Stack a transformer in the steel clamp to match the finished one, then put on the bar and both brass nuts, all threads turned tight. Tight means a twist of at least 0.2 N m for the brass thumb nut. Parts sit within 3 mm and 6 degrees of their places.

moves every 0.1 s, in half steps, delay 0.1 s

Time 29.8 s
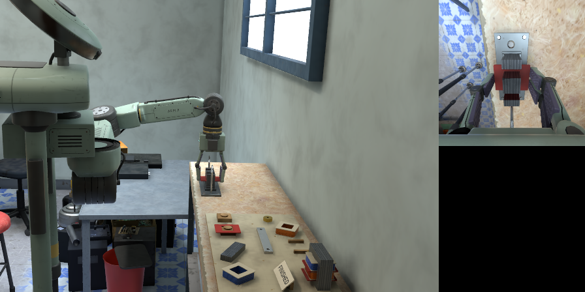C513 R495621654500600500600500507065e407578645

R500512500
R500512500
R500508500
R500506500
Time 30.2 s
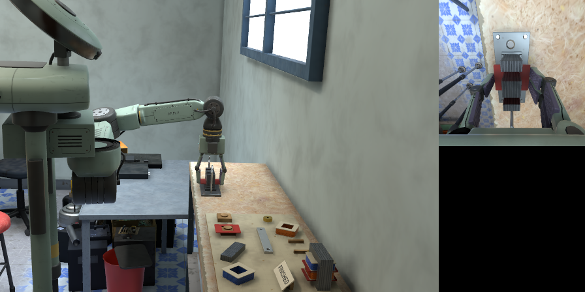C513 R495623654500600500600500507065e407579645

R500504500
R500506500
R500508500
R500500500
hold
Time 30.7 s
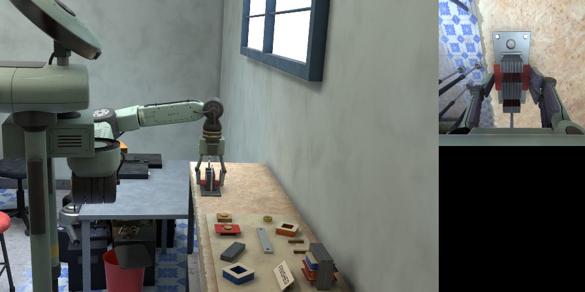C513 R495624654500600500600500507065e407580646

hold
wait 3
R500500500500500500517
hold
hold
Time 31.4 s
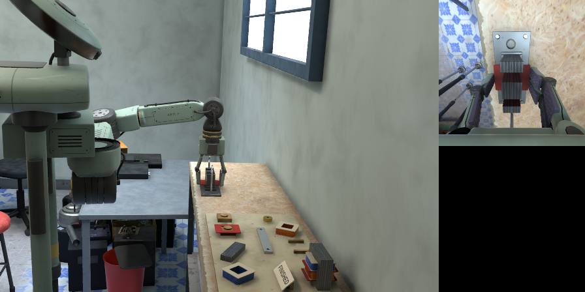C513 R495624654500600500600500508071e407580646

hold
hold
hold
R500494500
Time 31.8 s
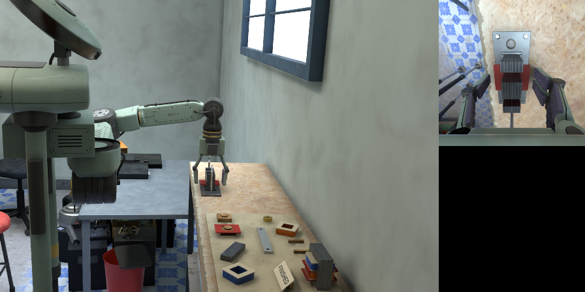C513 R495624654500600500600500508082e407580646

R500480500
R500460500500500500488
R500436500e507468493
R502420496500502500500e511458489
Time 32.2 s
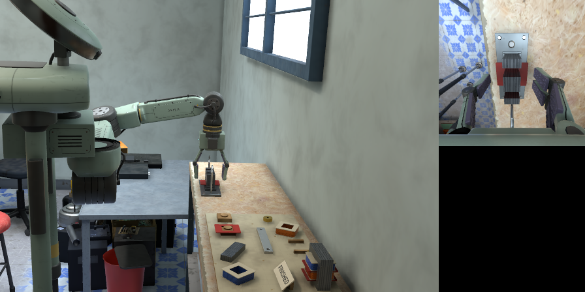C513 R495613654500600500600500507072e408576645

R509420487500504500500e517458489
R516432473500506500500e523464490
R524448458500508500500e529470492
R533456441500508500500e537472493
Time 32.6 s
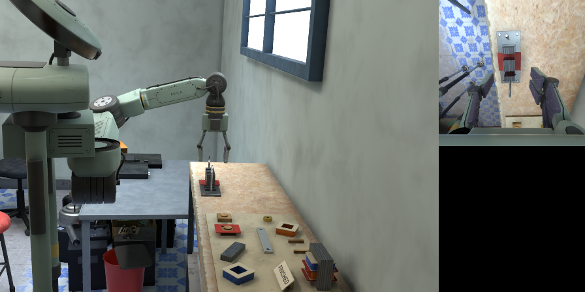C513 R498600648500600500600500503070e413568643

R542470425500510500500e545476494
R549482414500512500500e553480492
R554492408500512500500e557482491
R554498406500512500500e561486491
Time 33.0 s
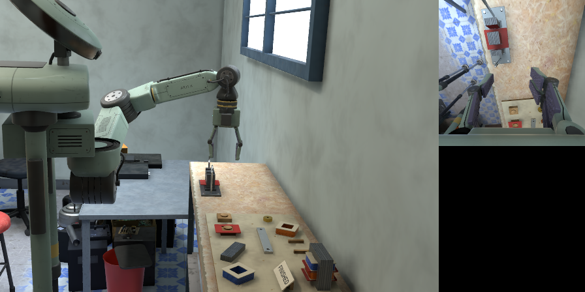C513 R509595630500600501600500495070e424563641

R554504404498514500500e565488489
R554510406498514500500e567490486
R556512404500514500500e572492482
R554510406500514500500e572494480
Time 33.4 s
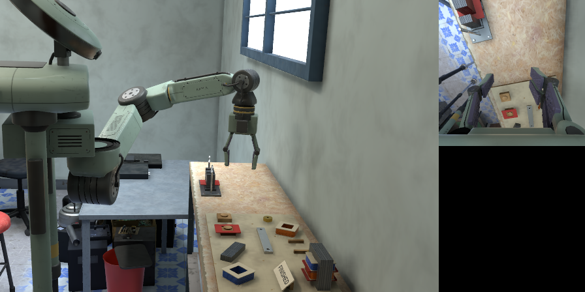C513 R521597609500600501599500484070e439560637

R552510408498514500500e572494476
R554512406498514498500e575496470
R554512406500512498500e575496464
R554512406500512500500e578498460
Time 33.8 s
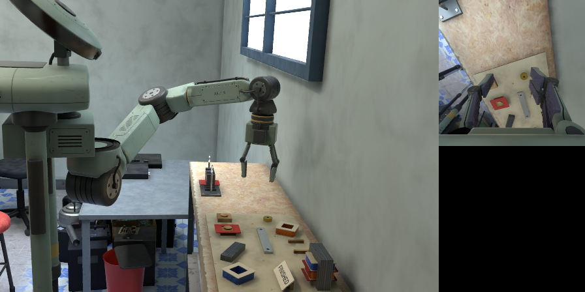C513 R534600585499600501596501473070e456559630

R552518408498512500500e576502458
R552526412498512498500e578520460
R547538418500512498500e577542466
R540548433500510498500
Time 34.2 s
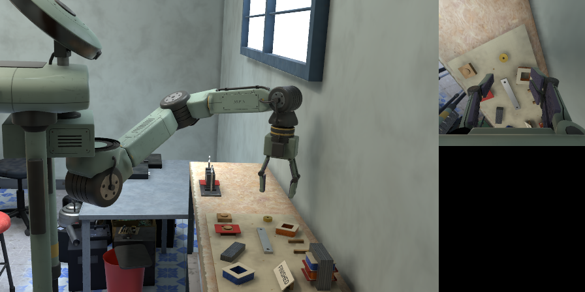C513 R544605568499600500594501465070e474563621

R526552454498508498500
R516550471498506500500
R509538487
R502526496500502500500
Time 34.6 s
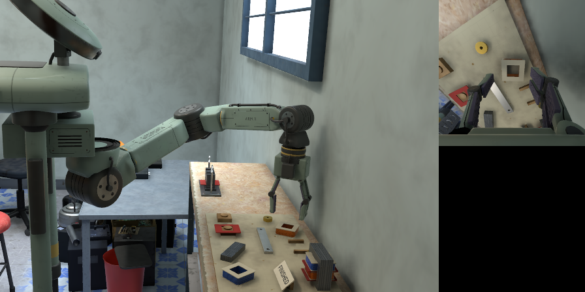C513 R548616561499600500592501461070e481569619

R500514500
hold
R500502500
hold
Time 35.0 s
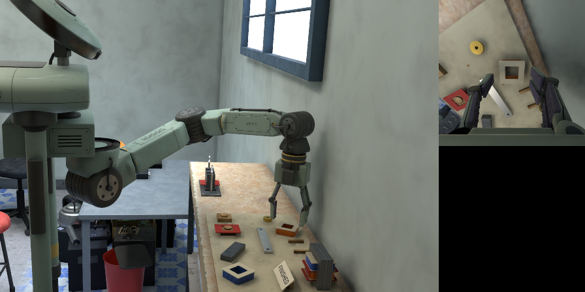C513 R548617561499600500592501461070e481570619

hold
R500508500
R498518500e498502504
R498526498e498504504
R498528498
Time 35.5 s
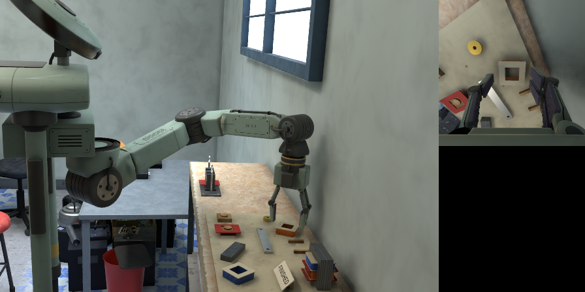C513 R548621561499600500592501461070e481571620

R500522498
R500512500
R498504500
hold
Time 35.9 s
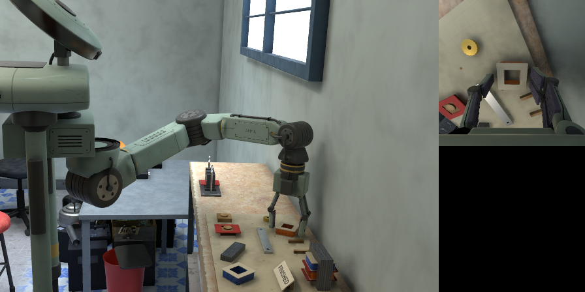C513 R548624561499600500592501461070e481573620

hold
R502500500500500498479
hold
R500500500
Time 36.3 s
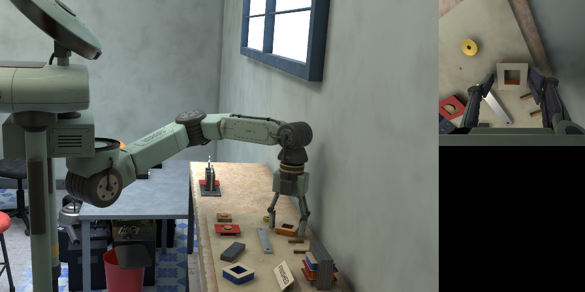C513 R548624561500600500592500461064e481573620

hold
hold
hold
R500498500
R500486502500500502495
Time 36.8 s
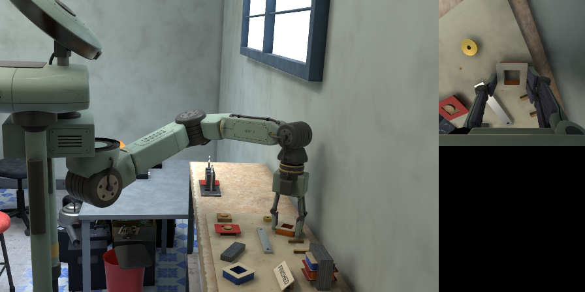C513 R548624561500600500592500461053e481573620

R498470504
R491448513500496500500e484474503
R484432527500492498500e473464508
R474430544500492500500e462468517
